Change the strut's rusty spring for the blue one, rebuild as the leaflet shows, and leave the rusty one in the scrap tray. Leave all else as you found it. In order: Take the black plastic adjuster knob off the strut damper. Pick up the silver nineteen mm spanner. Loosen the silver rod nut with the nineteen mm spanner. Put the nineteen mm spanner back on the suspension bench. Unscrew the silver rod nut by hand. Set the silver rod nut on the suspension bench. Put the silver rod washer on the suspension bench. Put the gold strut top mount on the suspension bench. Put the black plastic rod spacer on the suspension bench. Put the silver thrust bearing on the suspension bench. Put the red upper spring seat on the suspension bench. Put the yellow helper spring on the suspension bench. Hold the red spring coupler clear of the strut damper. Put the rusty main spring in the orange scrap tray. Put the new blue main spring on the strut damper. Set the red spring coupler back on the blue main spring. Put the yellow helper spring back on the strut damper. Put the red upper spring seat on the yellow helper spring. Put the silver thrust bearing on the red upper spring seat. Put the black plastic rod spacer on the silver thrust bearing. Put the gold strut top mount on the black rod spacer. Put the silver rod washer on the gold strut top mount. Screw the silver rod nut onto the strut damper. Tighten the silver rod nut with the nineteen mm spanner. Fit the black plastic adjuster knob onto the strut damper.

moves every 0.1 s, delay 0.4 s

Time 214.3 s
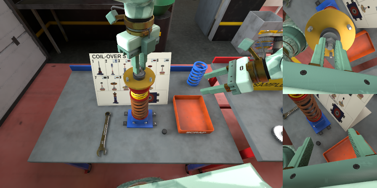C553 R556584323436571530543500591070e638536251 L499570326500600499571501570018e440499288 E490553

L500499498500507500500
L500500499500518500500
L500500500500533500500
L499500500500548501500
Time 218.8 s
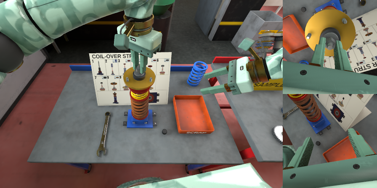C553 R556584323436571530543500591070e638536251 L499570326500600499409501542018e435527296 E490553

L501499499500441500500
L501499500500441500500
L502499500500441500500
L502499500501441500500
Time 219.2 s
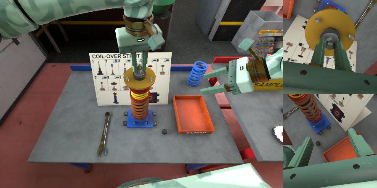C553 R556584323436571530543500591070e638536251 L498570326500600500410500457018e434517294 E490553

L502499501501442500500
L502499501501442500500
L502499502501441499500
L502499502501441499500e508485493
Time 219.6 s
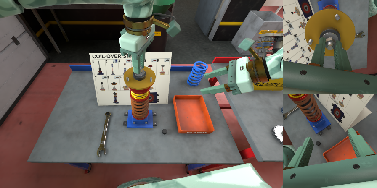C553 R556584323436571530543500591070e638536251 L498570326500600499476499403018e436508291 E490553

L502499503502441500500e504494497
L502499503502441500500e501500500
L502499503502441499500e500501501
L502499504502441499500e500500500
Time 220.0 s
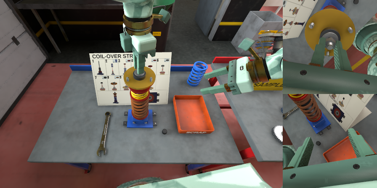C553 R556584323436571530543500591070e638536251 L498570326500600499558499419018e440500288 E490553

L501499504502441499500e501499500
L501499504502441499500e499500500
L501499504502448500500e499501500
L500499504501459500500e501500500
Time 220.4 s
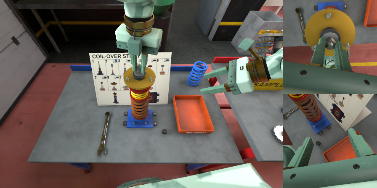C553 R556584323436571530543500591070e638536251 L499570325499600499600501492018e440500288 E490553

L500498504501474499500
L500497504502488500500
L500496503502497500500
hold
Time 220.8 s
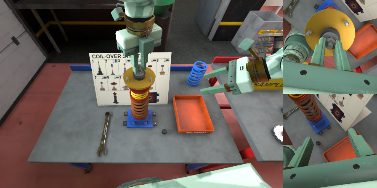C553 R556584323436571530543500591070e638536251 L499570326499600499582501557018e440500288 E490553

hold
L499499503
hold
L499492503
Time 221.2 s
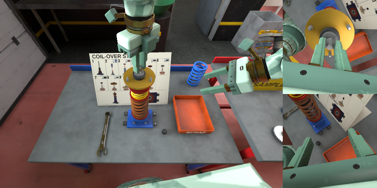C553 R556584323436571530543500591070e638536251 L499569326500600499571501571018e441499287 E490553

L499481503e497500500
L498473502e495497498
L495474502501502500500
L490483498500506500500
L485495495500511500500
L479504494500516500500
